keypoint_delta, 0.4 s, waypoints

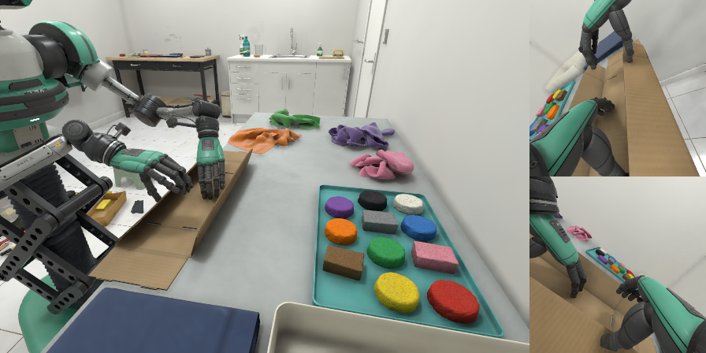R -221 332 549, 42 90 -6, 89 -43 -14, 78, tips 15 1 125, 21 94 126, 4 94 125, -12 95 121, -28 94 107. L -170 400 696, 1 100 -2, -16 2 99, 96, tips 14 23 117, 21 -117 117, 6 -119 119, -12 -118 115, -28 -115 95. Base. Camera 1228, 0 47 88, 100 0 0

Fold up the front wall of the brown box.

R469495480475502526488516512t500499501i500502500m500502500r500502500l500503499 L502512500495496506495502506t501499501i500500500m499509503r500499499l500500500 B500500500
